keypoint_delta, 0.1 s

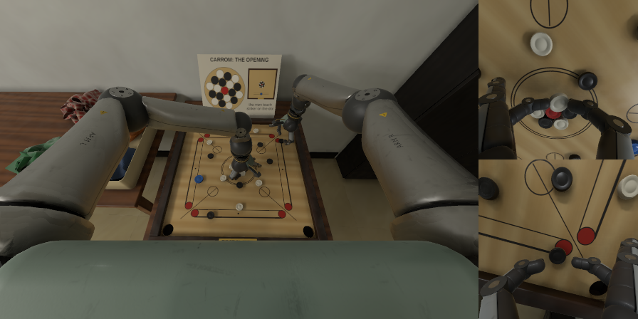R 226 652 551, -14 99 -5, -34 0 94, 37, tips 0 -28 129, 23 98 133, 0 27 131, -23 103 129. L 16 652 343, 5 100 5, -77 7 -63, 24, tips 0 22 129, 23 -87 141, 0 -19 130, -23 -89 140. Base. Head 0 57. Camera 675, 0 84 54, 100 0 0

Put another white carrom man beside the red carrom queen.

R499499499498501503501501495t500501500i500504496m500500500r500500500 L499500500511499509488501491t500494497i500500500m500506498r500500500 B500500500
